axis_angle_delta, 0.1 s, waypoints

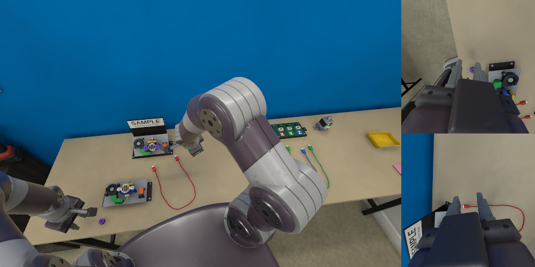R 405 -155 139, 32 -23 -92, -94 -19 -28, 41. L 294 334 89, 3 16 -99, 84 -54 -6, 30. Base. Camera 11 -27 774, 57 -22 -79, -37 -93 0

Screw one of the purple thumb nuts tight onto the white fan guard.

right position: 1.0 -7.3 0.8; rotation: -0.94 0.07 0.33 10.6; gripper: 4.0
left position: -0.3 -2.6 -2.4; rotation: -0.31 -0.06 0.95 20.6
base: 0.0 0.0 0.0
